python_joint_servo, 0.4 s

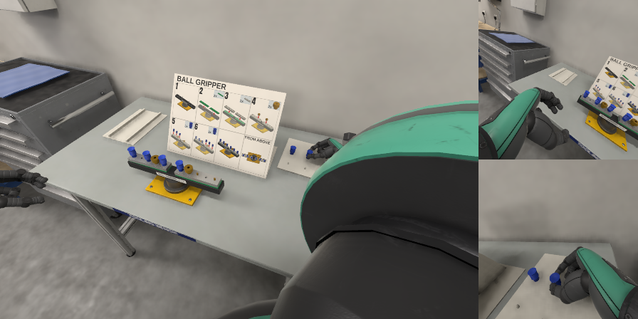R joints -28 32 48 78 94 -35 -1, 316 -664 38, 69 34 -64, 49 -87 6, 7, tips 15 31 124, 15 62 125, 7 43 73, -10 41 66, -22 40 59. L joints 35 13 -6 78 61 -73 12, 588 93 183, -15 -75 -64, -98 20 0, 40, tips 15 -19 124, 24 -75 125, 7 -74 125, -10 -40 66, -22 -39 59. Torso joints 365. Base. Head -42 43. Camera 73 -56 566, 52 -49 -70, -67 -74 2
right.servo_j([-0.485, 0.558, 0.838, 1.358, 1.640, -0.617, -0.019])
right.gripper.move(0.007)
right.move_thumb(0.015, 0.031, 0.124)
right.move_index(0.015, 0.062, 0.125)
right.move_middle(0.007, 0.043, 0.073)
right.move_ring(-0.010, 0.041, 0.066)
right.move_little(-0.022, 0.040, 0.059)
left.servo_j([0.614, 0.222, -0.110, 1.368, 1.066, -1.269, 0.205])
left.gripper.move(0.040)
left.move_thumb(0.015, -0.019, 0.124)
left.move_index(0.024, -0.075, 0.125)
left.move_middle(0.007, -0.074, 0.125)
left.move_ring(-0.010, -0.040, 0.066)
left.move_little(-0.022, -0.039, 0.059)
torso.move(0.365)
base.move(0.000, 0.000, 0.000)
head.move(-0.733, 0.751)

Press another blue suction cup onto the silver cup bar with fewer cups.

right.gripper.move(0.000)
right.move_thumb(0.017, 0.049, 0.119)
right.move_index(0.018, 0.045, 0.120)
right.move_middle(0.007, 0.043, 0.068)
right.move_ring(-0.010, 0.041, 0.062)
right.move_little(-0.021, 0.041, 0.056)
left.move_thumb(0.015, -0.020, 0.124)
left.move_index(0.024, -0.074, 0.125)
left.move_little(-0.021, -0.039, 0.059)
head.move(-0.730, 0.750)
